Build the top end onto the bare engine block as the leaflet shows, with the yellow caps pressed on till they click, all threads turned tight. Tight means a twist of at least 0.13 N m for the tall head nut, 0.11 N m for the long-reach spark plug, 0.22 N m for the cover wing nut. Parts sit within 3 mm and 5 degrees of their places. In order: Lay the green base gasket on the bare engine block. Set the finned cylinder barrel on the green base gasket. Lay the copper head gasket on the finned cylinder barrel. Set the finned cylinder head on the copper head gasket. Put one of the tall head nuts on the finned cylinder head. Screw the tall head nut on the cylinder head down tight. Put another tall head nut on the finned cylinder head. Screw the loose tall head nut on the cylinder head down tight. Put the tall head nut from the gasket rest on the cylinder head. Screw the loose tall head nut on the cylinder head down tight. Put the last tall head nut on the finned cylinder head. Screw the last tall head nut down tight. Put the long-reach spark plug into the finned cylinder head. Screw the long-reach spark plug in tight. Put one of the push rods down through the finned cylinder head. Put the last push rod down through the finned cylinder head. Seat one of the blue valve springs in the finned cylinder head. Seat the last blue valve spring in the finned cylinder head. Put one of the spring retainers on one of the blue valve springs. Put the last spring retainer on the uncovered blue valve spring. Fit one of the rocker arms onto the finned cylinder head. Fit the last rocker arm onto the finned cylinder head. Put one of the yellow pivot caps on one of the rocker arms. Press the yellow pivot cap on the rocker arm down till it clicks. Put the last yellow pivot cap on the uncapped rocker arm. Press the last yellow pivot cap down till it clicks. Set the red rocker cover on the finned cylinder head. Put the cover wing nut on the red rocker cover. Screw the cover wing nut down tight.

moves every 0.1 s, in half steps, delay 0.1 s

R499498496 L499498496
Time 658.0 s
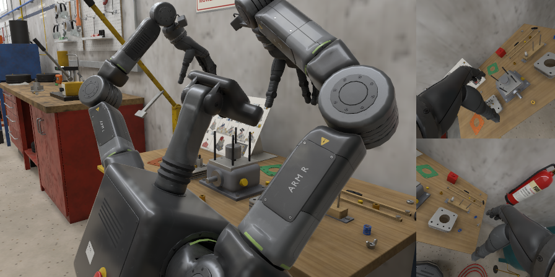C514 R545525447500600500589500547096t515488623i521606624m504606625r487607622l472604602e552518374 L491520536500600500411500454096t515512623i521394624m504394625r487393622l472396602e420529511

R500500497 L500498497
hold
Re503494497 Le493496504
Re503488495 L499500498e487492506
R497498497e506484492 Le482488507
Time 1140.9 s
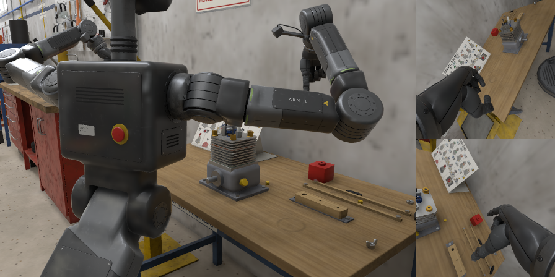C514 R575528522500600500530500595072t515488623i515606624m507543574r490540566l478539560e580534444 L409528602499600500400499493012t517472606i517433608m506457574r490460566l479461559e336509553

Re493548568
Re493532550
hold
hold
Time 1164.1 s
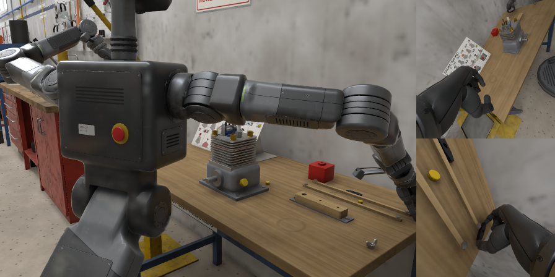C514 R649612485536591477558498581030t515515624i515577626m506544571r490540563l479539557e576529424 L409528602499600500400499493012t517472606i517433608m506457574r490460566l479461559e336509553

R498500501m500500497l501500498
Rt501512499m500500497r500500497l500500498
Ri501488498m500500497r500500497l500500498
hold
Rm500500497r500501498l500501498
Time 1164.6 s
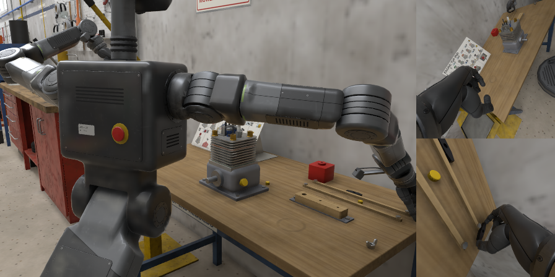C514 R649612485536591477558498581030t515515624i515577625m506544567r490540559l479539554e576529424 L409528602499600500400499493012t517472606i517433608m506457574r490460566l479461559e336509553

R500498500
R500492500
R500486500m500501498r500501499l500501499
R500480500
R500476500
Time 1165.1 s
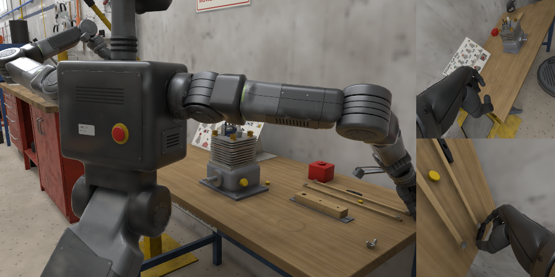C514 R649611485536591477558498581031t515515624i515577625m506544563r490541557l478541552e575528423 L409528602499600500400499493012t517472606i517433608m506457574r490460566l479461559e336509553

R500472500r499501499l500501499
R495470504500502500500
R474454515500510500500
R451438528498520501500
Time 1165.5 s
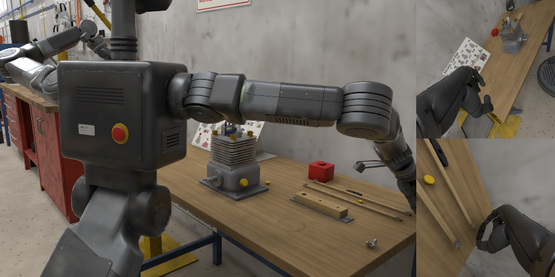C514 R649607485535591477559498581031t515515624i515577625m506545563r490542556l478542551e575527422 L409528602499600500400499493012t517472606i517433608m506457574r490460566l479461559e336509553

R429434541500530500500
R416442547500536500500
R409450551500540500500
R410452553498540501500
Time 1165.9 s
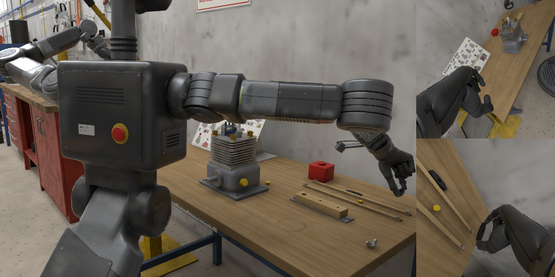C514 R636595492530591471573498569031t515515624i515577625m506545563r490542556l478542551e574525420 L409528602499600500400499493012t517472606i517433608m506457574r490460566l479461559e336509553

R408452554498540501500
R410454553498540501500
R407454552500540500500
R407454552498540501500t500513498r500501499
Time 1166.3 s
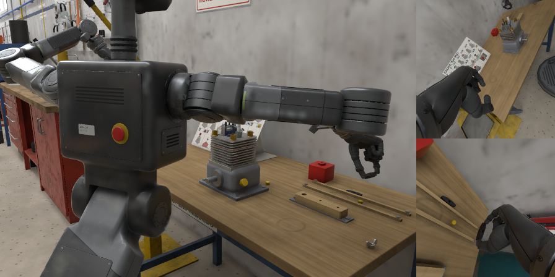C514 R617585502521591463589498546031t515515624i515576625m506545563r490542556l478542551e578529430 L409528602499600500400499493012t517472606i517433608m506457574r490460566l479461559e336509553

R413456549498538501500e515518595
R418460547498536501500e511500597
R431466540498530501500e509468582
R446474531499522503500t501512498i501488498e505440564
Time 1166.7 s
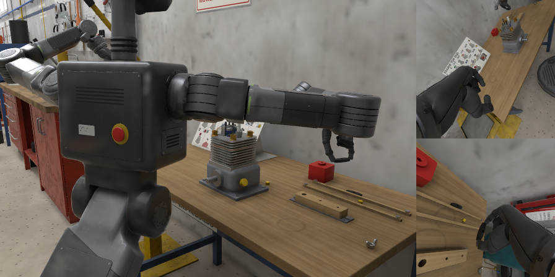C514 R599577511511591459598497521028t515517624i515575625m506545563r490543556l478542551e581532447 L409528602499600500400499493012t517472606i517433608m506457574r490460566l479461559e336509553

R458478523499518503500t501507499i501493499e500428555
R464480518498516501500t500497502i499504502m500499512r500497511l501497509e497436548
R478486511500510500500t500498502i499502502e496460529
Rt499499502i499501502
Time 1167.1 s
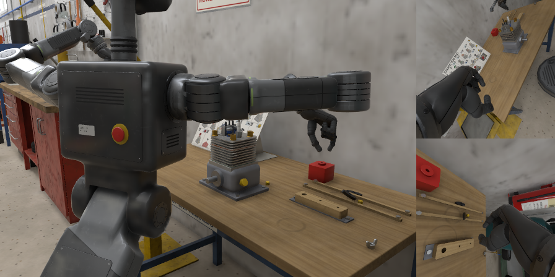C514 R589572517505590458600498507009t516529623i516563624m506544565r490542558l478541552e581520459 L409528602499600500400499493012t517472606i517433608m506457574r490460566l479461559e336509553

Rt500504500i500496500
Rt500506500i500495500
Rt500506500i500494500
hold
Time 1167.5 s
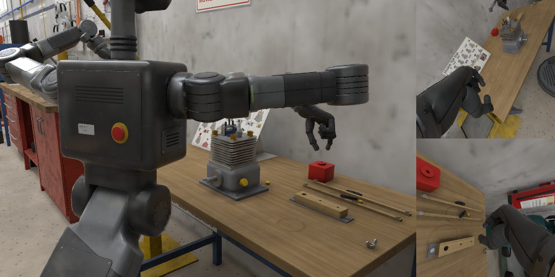C514 R588571517504591458600498505009t515530624i515563625m506544574r490540566l479539560e581518460 L409528602499600500400499493012t517472606i517433608m506457574r490460566l479461559e336508553

Rt500504500i501495500
Rt500505500i501494500
Rt500505500i501494500
Rt500505500i501494500
